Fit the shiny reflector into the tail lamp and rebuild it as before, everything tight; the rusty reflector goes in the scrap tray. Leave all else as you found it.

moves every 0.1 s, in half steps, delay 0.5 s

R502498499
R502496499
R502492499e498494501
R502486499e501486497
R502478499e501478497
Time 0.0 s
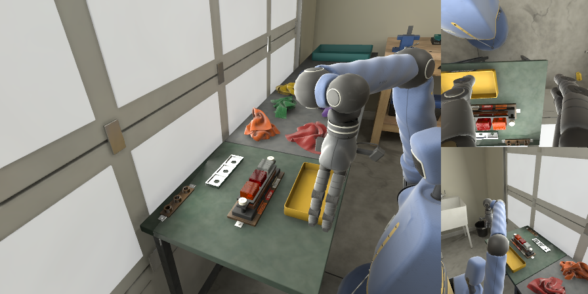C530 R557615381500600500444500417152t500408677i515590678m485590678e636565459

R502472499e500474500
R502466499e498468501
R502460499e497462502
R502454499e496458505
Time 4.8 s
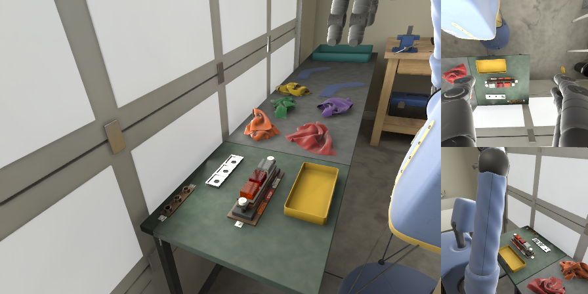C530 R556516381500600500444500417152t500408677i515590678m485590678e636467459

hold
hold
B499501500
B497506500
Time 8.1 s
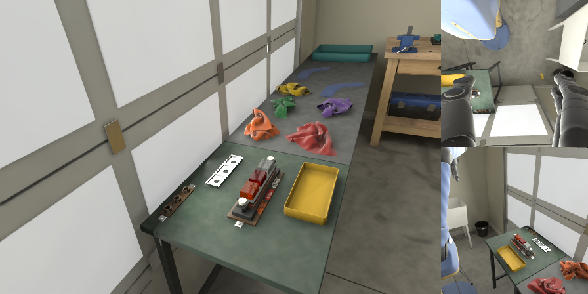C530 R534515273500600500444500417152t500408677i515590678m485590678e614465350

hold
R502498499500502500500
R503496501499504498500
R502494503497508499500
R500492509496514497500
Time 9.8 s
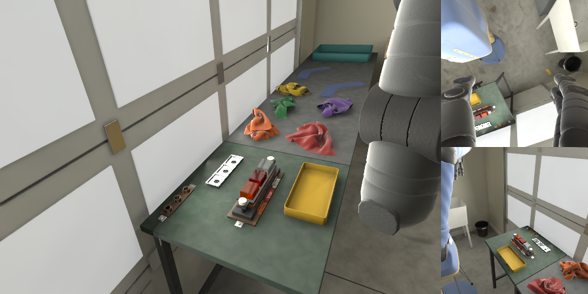C530 R532510280507599489417500445152t500408677i515590678m485590678e616463363

R469490559488558486500
R464492563487560484500e522504568
R464494571488562482500e523506574
R461500579488564482500e520510573
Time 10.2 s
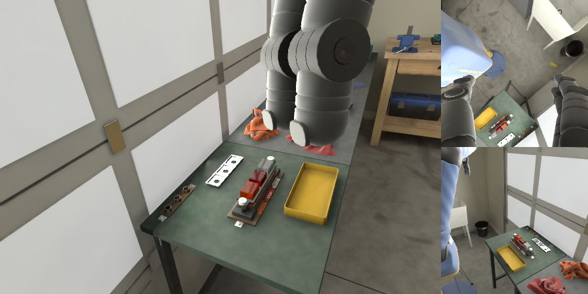C530 R527507288510597478403505477152t500408677i515590678m485590678e617463374

R460504584488564482500e521512571
R459512591488566479500e522514572
R461516598490566478500e522516572
R463524603491566475500e522518572
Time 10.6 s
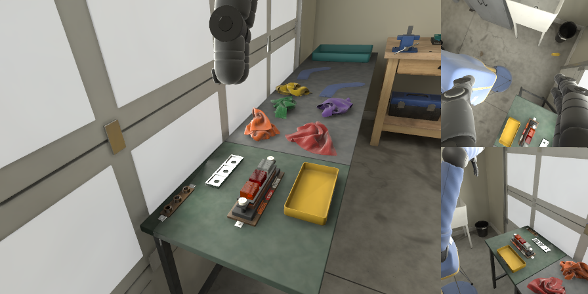C530 R521505301510593465403517518152t500408677i515590678m485590678e620464389

R466528608491566475500e523520570
R469536613493566474500e525522569
R474544618493566474500e526526568
R477554623494566473500e524528567
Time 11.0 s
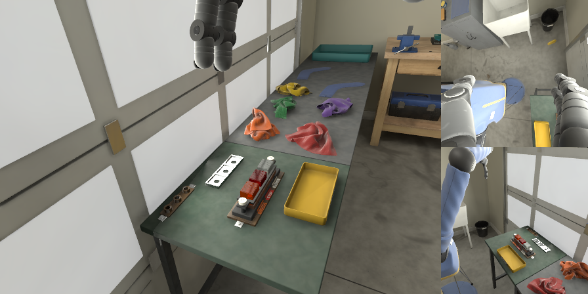C530 R512506319504588452426535558152t500408677i515590678m485590678e624467405

R475568628496570472500e520530564
R472586635495574471500e516532562
R470606643497578470500e512536562
R473622653501580469500e506540561
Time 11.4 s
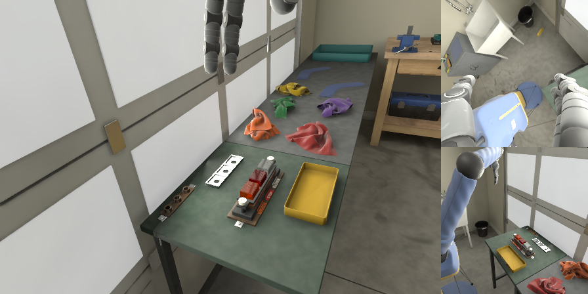C530 R504513343496584445470551581152t500408677i515590678m485590678e629472421

R482632657504580470500e504542557
R499638654506578469500e507542553
R515636650509574470500e507540549
R531634645511570471500e506538547
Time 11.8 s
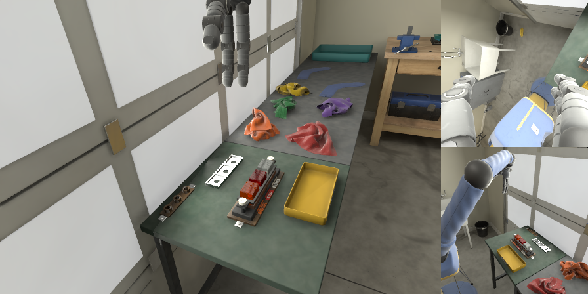C530 R498528372485582445525557578152t500408677i515590678m485590678e633479436

R543626634512566473500e506536543
R551620625512560473500e504536539
R560612615515554473500e501536534
R565602604516550475500e500534530
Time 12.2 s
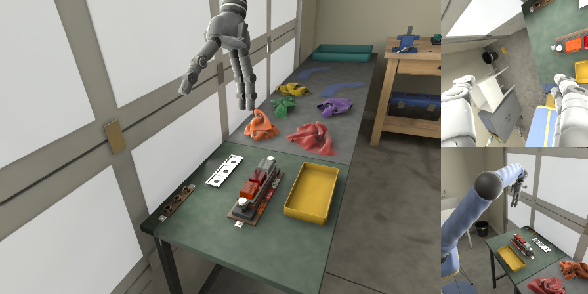C530 R494556406476586456576545547152t500408677i515590678m485590678e635489450

R568588588517544477500e501530527
R566578578515538478500e499528523
R563566568514532481500e497524520
R557556557514528483500e498522517
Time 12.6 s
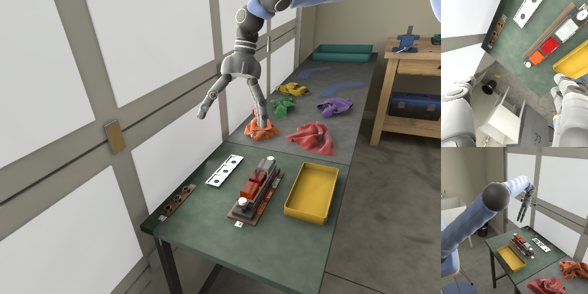C530 R503585436477594473597525505152t500408677i515590678m485590678e638498461

R551544547512524484500e497520515
R543536536509518488500e495518512
R532526525509514491500e496512509
R525516516507510492500e494510506
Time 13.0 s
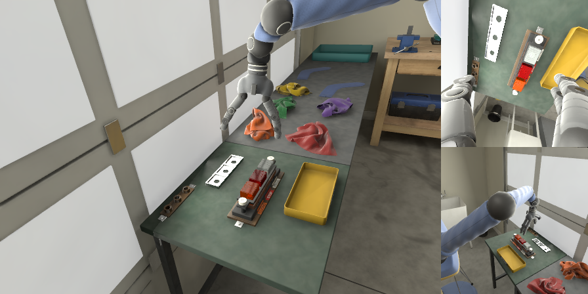C530 R517606457487598488596509474152t500408677i515590678m485590678e640505468

R514506508
hold
hold
hold
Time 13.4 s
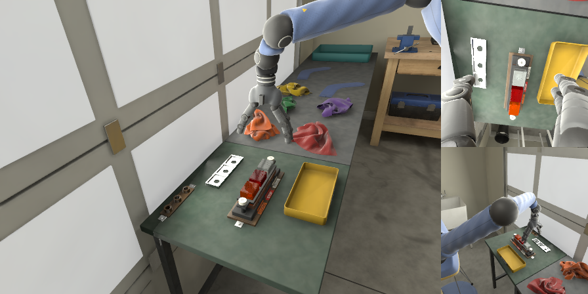C530 R529617469496600497590502457152t500408677i515590678m485590678e641510472

hold
hold
hold
R502496495
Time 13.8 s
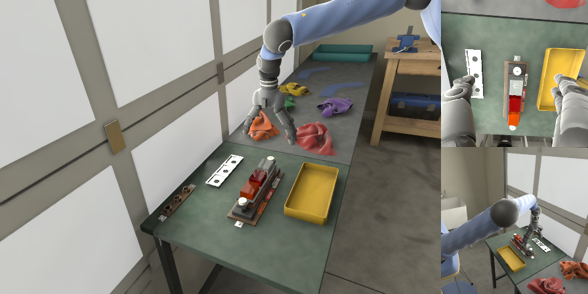C530 R533620472500600499588500453152t500408677i515590678m485590678e641511472

R501494493
hold
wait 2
R501502497t500506500i500494500m500494500
R503504496t500512500i500488500m500488500
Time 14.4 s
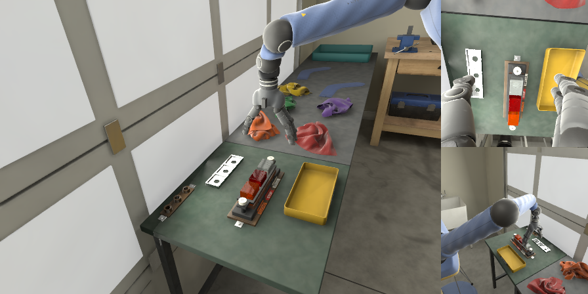C530 R533620472500600499588500453152t500408677i515590678m485590678e641511472

R503504496t500511500i500489500m500489500
R503504496t500509499i500490499m500490499
R503506496500502500500t500507499i500489499m500489499
R503506496t500506500i500489500m500489500
R503506496t500506500i500488500m500488500
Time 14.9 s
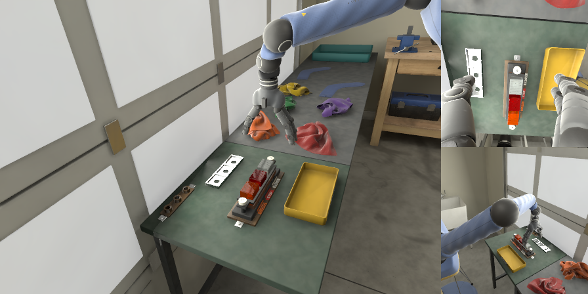C530 R532620472500600499588500453152t500410677i515589678m485589678e641511472

R503506496t500507500i500487500m500488500
R503510496t500508500i500488500m500488500
R503516496t500508500i500488500m500488500
R503518496t500509500i500488500m500488500
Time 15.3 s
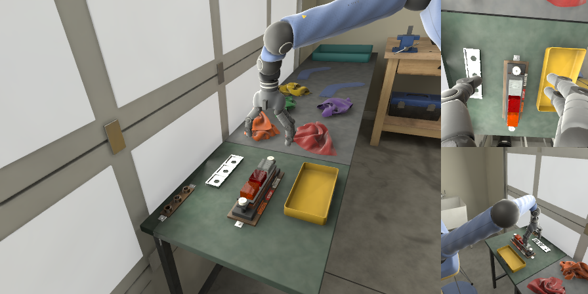C530 R533621471500600499588500453127t500424677i515573678m485573678e641512473

R503516496t500509500i500488500m500488500
R503516496t500510500i500488500m500488500
R503516496499500498500t500510500i500488500m500488500
R503514496t500510500i500488500m500488500
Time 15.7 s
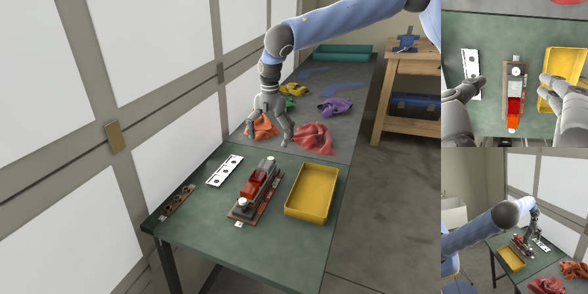C530 R533624471500600499588500452104t500432677i515558678m485558678e641513474

R503512496500500500500t500511500i500488500m500488500
R501508497t500512500i500494500m500490500
R501506497t500512500i500495500m500495500
R501506497t500512500i500496500m500497500e497502502
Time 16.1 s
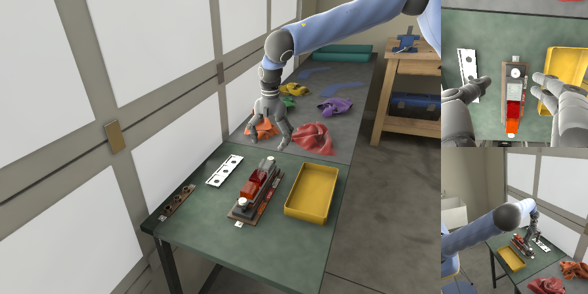C530 R534628471500600499588500452078t500443677i515544678m485544678e641515475

R501506497t500512500
R501504497t500507498i500493498m500493498
R501504497t500503500i500499500m500499500
R501502497t500507498i500495499m500495499
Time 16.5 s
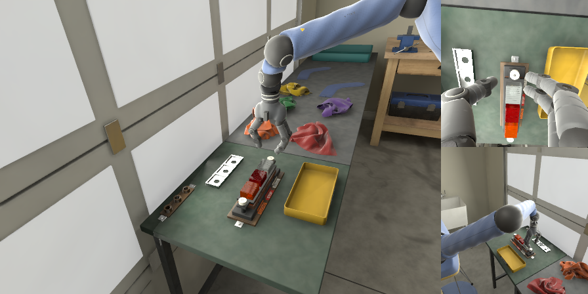C530 R534631471501600499588499452051t500456677i515530678m485530678e640517476

R501502497t500516495i500490497m500490497
Rt500500501i500502501m500502501
R501500497
R500500496
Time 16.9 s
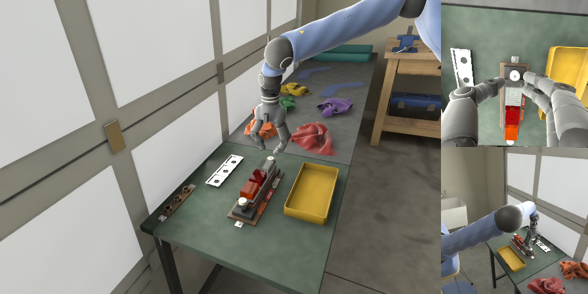C530 R534633471501600499588499452033t500470676i515526678m485526678e640517477

R500500496
R501500497t500499500
hold
hold
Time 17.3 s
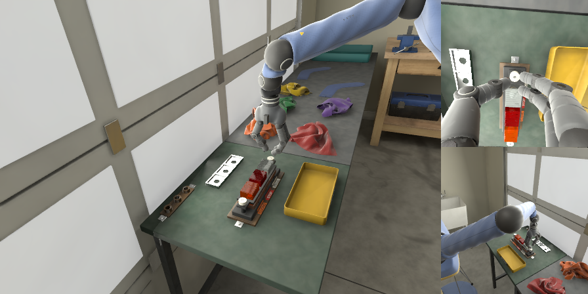C530 R534634471501600499588499452016t500480674i515519676m485519676e640517477

R499498498
hold
hold
hold
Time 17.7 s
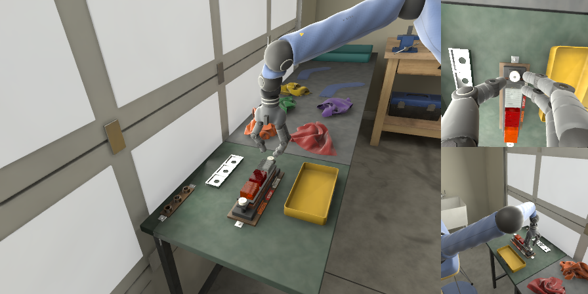C530 R534635471501600499588499452031t500472677i515526678m485526678e639518477

R501510497
R501522497
R501526497500498500500
R499520498
R501512497
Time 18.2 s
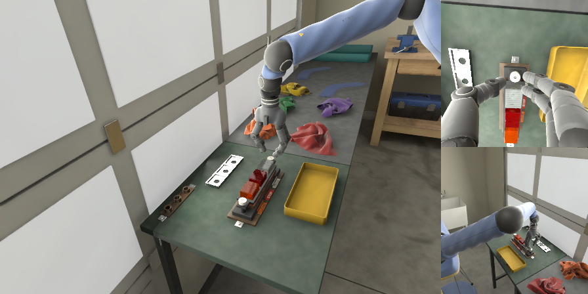C530 R534635471501600499588499452031t500472677i515526678m485526678e639518477

R499508498
R492502507
R487498521e487522510
R506498547e511536524
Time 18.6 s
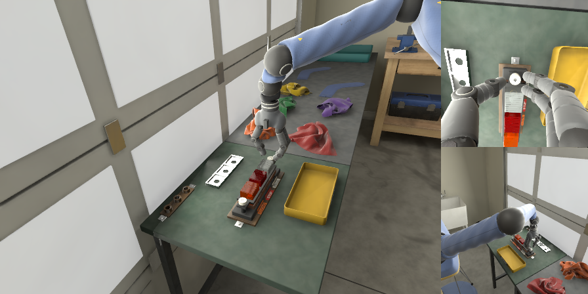C530 R534639471501600499588499453031t500472677i515526678m485526678e638520478

R532498562
R551500529m500493498
R545498466
R508494420m500499500
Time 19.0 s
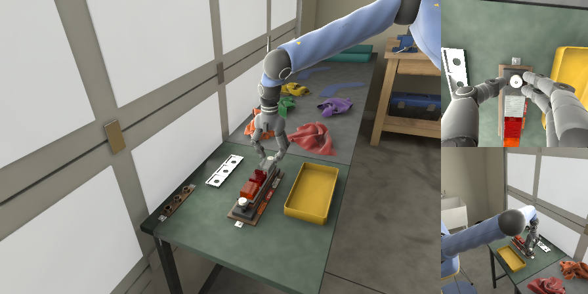C530 R533642472501600499588499453031t500472677i515526678m485526678e637522479

R469494416
R452498472e447496486
R458504532e459504493
R494500575e498510505
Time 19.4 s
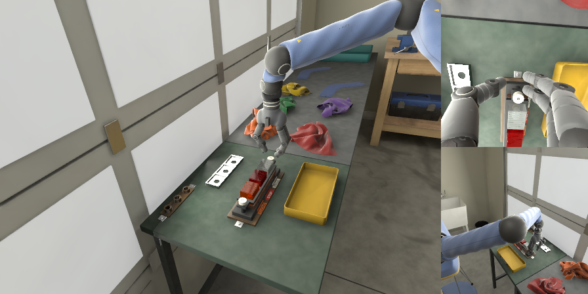C530 R538642481500600498588499453032t500472677i515526678m485527678e644526483

R529498573
R550498527
R546498463m500496499
R508494420
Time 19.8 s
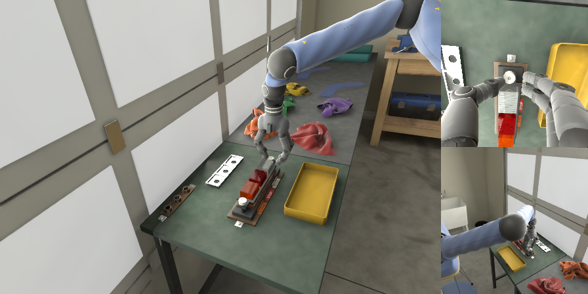C530 R535641468500600500588499453033t500471677i515526678m485527678e639525481

R469494416e457490485
R452498472e446494485
R458502532t500505499e460506495
R494500575e499514507
